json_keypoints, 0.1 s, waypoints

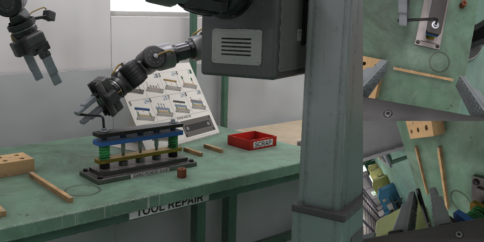R 587 90 1021, 16 85 -50, -14 -48 -87, 21. L 562 232 1143, -13 -39 -91, -95 32 0, 110. Base. Camera -501 1134 1293, 57 -80 -19, -81 -58 1
{"right": {"points": [568.3, -12.1, 1080.7, 590.2, 100.2, 1039.1, 584.2, 80.4, 1003.2]}, "left": {"points": [577.8, 278.6, 1253.1, 500.6, 253.0, 1143.5, 623.8, 211.7, 1143.4]}, "base": [0.0, 0.0, 0.000]}

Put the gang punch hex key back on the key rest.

{"right": {"points": [523.3, -11.2, 1091.4, 533.8, 102.8, 1049.7, 530.7, 82.0, 1013.2]}, "left": {"points": [576.9, 277.8, 1253.6, 500.4, 253.2, 1143.2, 623.6, 211.8, 1143.7]}, "base": [-0.1, 0.0, 0.001]}
